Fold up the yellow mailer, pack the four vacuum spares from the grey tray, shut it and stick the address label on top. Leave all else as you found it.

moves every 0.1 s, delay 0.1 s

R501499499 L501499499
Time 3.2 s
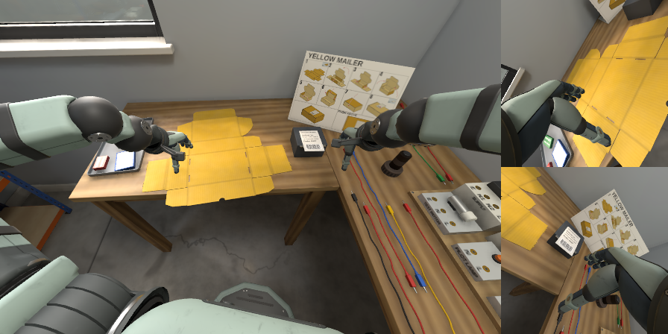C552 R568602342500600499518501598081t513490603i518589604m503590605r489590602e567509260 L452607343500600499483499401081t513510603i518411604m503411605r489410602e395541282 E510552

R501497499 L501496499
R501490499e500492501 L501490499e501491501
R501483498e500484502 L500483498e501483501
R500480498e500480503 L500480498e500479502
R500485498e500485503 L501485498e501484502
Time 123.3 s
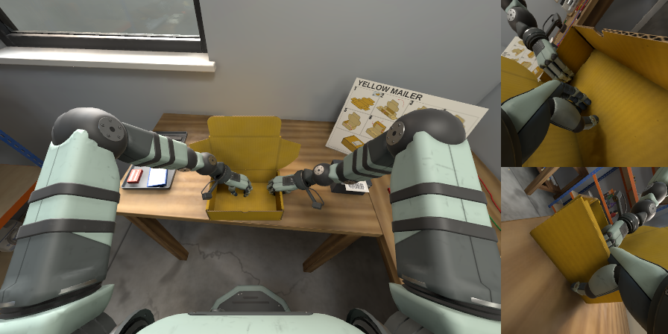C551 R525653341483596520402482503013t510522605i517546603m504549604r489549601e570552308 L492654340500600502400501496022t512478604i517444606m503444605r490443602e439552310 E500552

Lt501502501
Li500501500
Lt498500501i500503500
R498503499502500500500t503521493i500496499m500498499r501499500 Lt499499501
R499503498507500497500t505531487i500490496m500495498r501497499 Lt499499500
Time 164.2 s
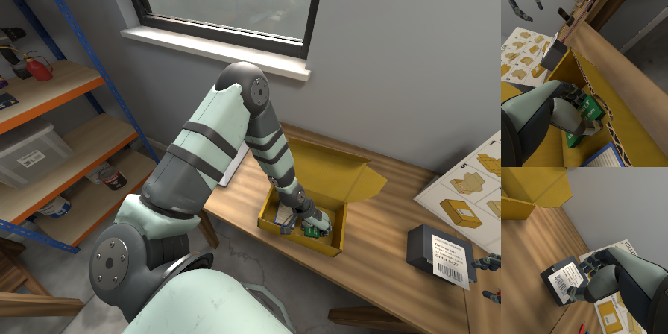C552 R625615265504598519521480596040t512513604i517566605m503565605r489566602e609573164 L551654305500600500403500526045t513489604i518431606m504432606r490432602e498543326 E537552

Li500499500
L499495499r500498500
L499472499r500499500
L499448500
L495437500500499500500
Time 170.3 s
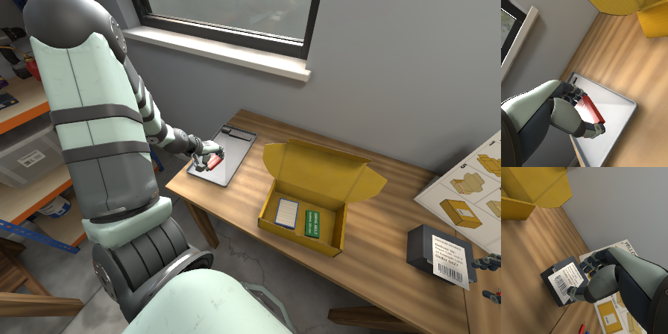C552 R625615265504598519521480596040t512513604i517566605m503565605r489566602e609573164 L471632358500600499434499425057t513495604i517425605m503425605r489425602e451520318 E537552

L549487460487524503500
L550489460487525504500
L550492461490525504500
L551494462495526501500
L552497462499527499500
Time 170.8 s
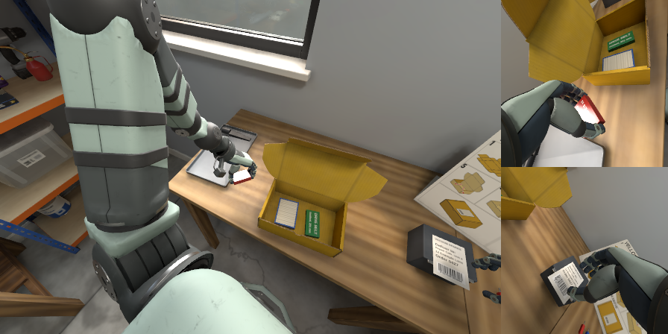C552 R625615265504598519521480596040t512513604i517566605m503565605r489566602e609573164 L500626334489598482407483467057t513495604i517425605m503425605r489425602e472513309 E537552

L552498462503527496500
L551499463506527493500
L548504464507526490500
L542512468507523489500
L526526480506514491500
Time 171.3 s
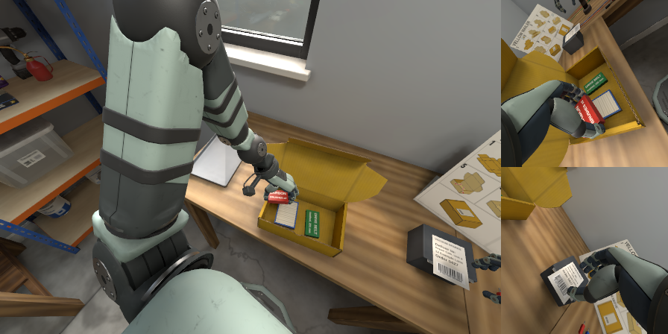C552 R625615265504598520521480596040t512513604i517566605m503565605r489566602e609573165 L524626317491599494401492510057t513495604i517425605m503425605r489425602e484515306 E537552

L509539493504505494500
L500543500
L498538501
L498529500
L499519499
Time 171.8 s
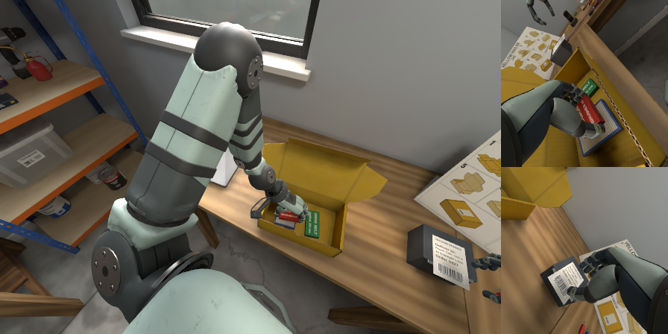C552 R625615265504598519521480596040t512513604i517566605m503565605r489566602e609573164 L531645312499600500403499523057t513495604i517425605m503425605r489425602e495530318 E537552

L499510499
hold
hold
Lt499490500i501505500m500503500
Lt500497500i500502500m500501500r500501500
Lt500501500i500499500m500499500r500499500
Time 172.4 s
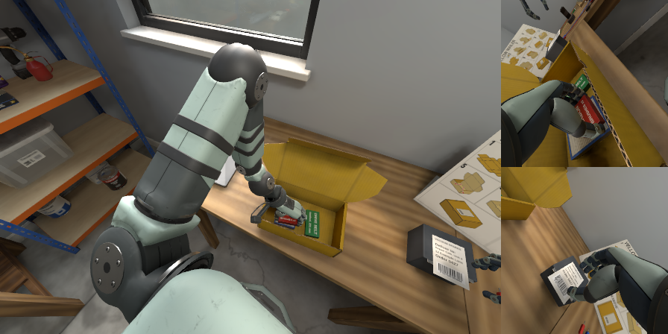C552 R625615265504598520521480596040t512513604i517566605m503565605r489566602e609573164 L532650312500600500403500523057t513495604i518425605m503425605r489425602e497536322 E537552

hold
Lt500501500i500499500m500499500r500499500
Li500499500m500499500r500499500
Lt500503500i500497500m500497500r500497500
Lt500504500i500496500m500496500r500496500
Li500497500m500497500
Li500499500m500499500
L499495500
L499473500
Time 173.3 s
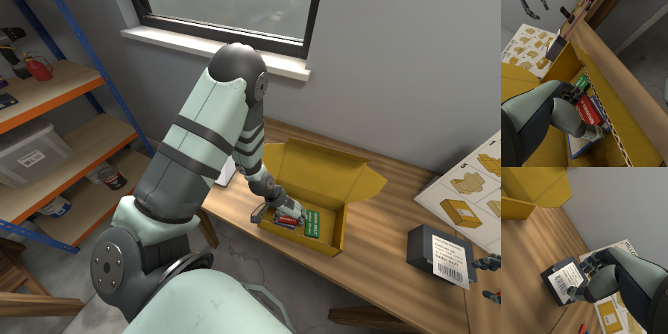C552 R625615265504598519521480596040t512513604i517566605m503565605r489566602e609573164 L532650312500600500403500522068t513501604i518420605m503420605r489420602e497536321 E537552

L497450501e485456470
L491442505498497503500
L483448512496492506500t500497500i500501500m500502500r500502500
L470468526495484507500t500494500i500505500m500505500r500505500
L457488538495478505500r500505500
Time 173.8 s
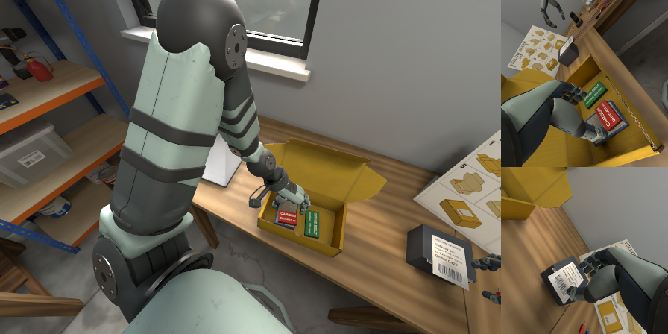C552 R625615265504598520521480596040t512513604i517566605m503565605r489566602e609573165 L528628315496600498402496517068t513501604i518420605m503421605r489420602e487517308 E537552

L451499543496476503500t500495500i500505500m500505500r500505500
L449500544499475501500t500499500i500501500m500501500r500504500
L451499542503475498500t500494500i500502500m500501500
L455499543507476496500t499498500i500501500m500501500r500501500
L464503549508478497500m500501500
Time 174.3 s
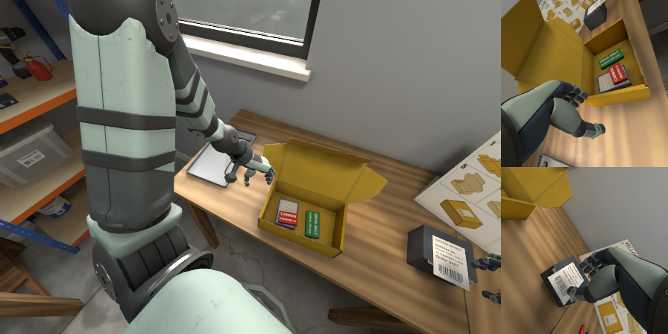C552 R625615265504598519521480596040t512513604i517566605m503565605r489566602e609573164 L505625336495599491404493474056t513494604i518425605m503426605r489427602e469514310 E537552

L475507556507480498500t500494500i500504500m500503500
L483510560504482499500t500501500i500502500m500502500
L487510561502483499500m500501500
L487509561501483500500
L487509560501483500500
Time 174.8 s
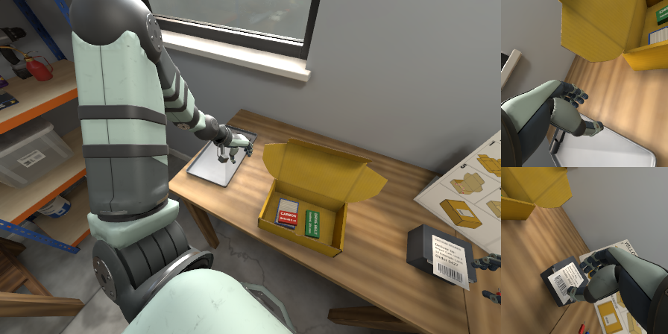C552 R625615265504598519521480596040t512513604i517566605m503565605r489566602e609573164 L492630369500600500421500439051t513492604i518429605m503428605r489428602e462524323 E537552

L487509559500483500500
L487510560500483500500
L487510560501483500500
L487510560501483500500
L487509561501483500500
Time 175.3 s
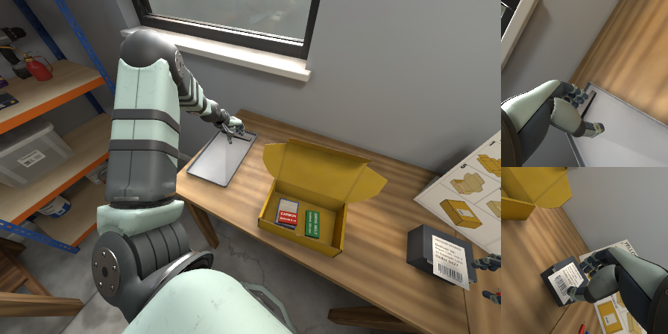C552 R625615265504598520521480596040t512513604i517566605m503565605r489566602e609573164 L485635401500600500444500417052t512493604i518429605m503428605r489428602e463540334 E537552

L488508556501484500500
L492505534501489500500
L497501512
hold
hold
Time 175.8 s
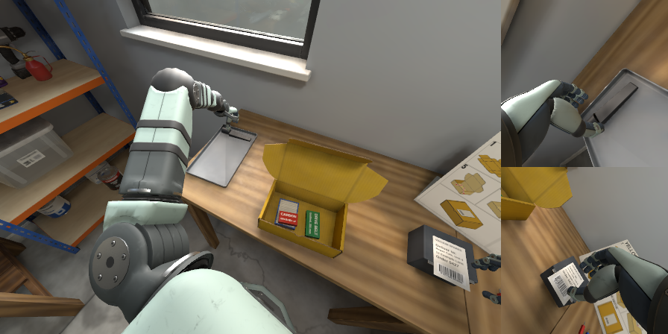C552 R625615265504598519521480596040t512513604i517566605m503565605r489566602e609573164 L481638420500600500461500408052t512493604i518429605m503428605r489428602e464552339 E537552

hold
hold
L502515500
L503529501
L502530501
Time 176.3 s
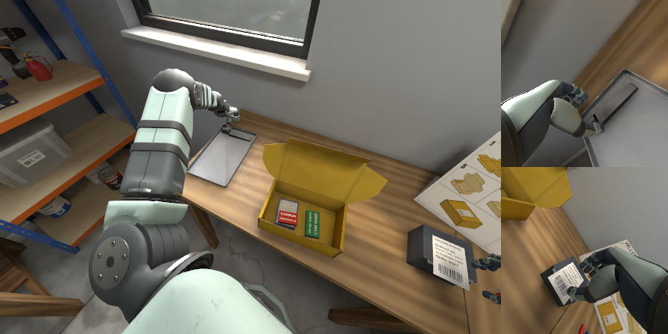C552 R625615265504598520521480596040t512513604i517566605m503565605r489566602e609573164 L482640421500600500461500408052t512493604i518429605m503428605r489428602e464553340 E537552

L501521500500500499500
L500516499
L499513498
L499507499
hold
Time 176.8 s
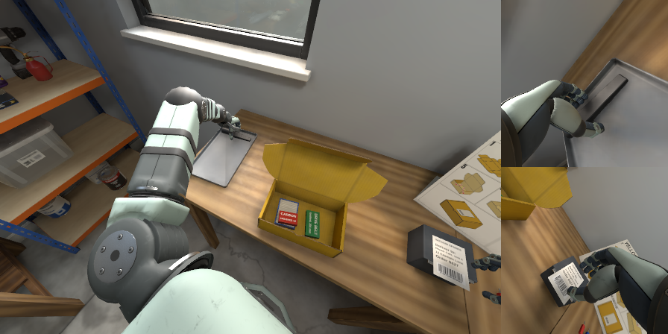C552 R625615265504598519521480596040t512513604i517566605m503565605r489566602e609573164 L483652421500600500461500408052t512493604i518429605m503428605r489428602e465563342 E537552

hold
Lt500498500i500501500m500502500r500502500
Lt500495500i500505500m500505500r500505500
Lt500491500i500508500m500509500r500509500
Lt500489500i500511500m500511500r500511500
Lt500489500i500511500m500511500r500512500
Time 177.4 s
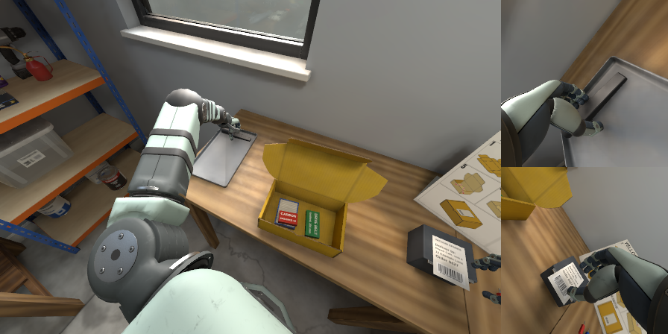C552 R625615265504598519521480596040t512513604i517566605m503565605r489566602e609573164 L483653421500600500461500408044t513489604i518433605m503432605r489432602e465564342 E537552

Lt500496500i500505500m500502500r500506500
Lt500496499i500503499m500502499r500506500
Lt501492498i500505499m500503499r500505500
Lt501488497i500507498m500505499
Lr500502499
